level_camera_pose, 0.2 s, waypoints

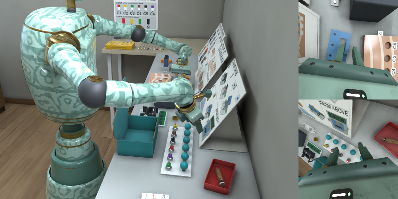R 173 580 993, 33 85 41, 51 20 -83, 60. L 173 683 1604, -15 87 -47, -95 0 31, 26. Base. Camera 721, 0 43 90, 100 0 0
R543645498533585541551520417060 L543671651485587453405500531026 B500500500

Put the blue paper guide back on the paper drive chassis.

L543674651485587453405500531026
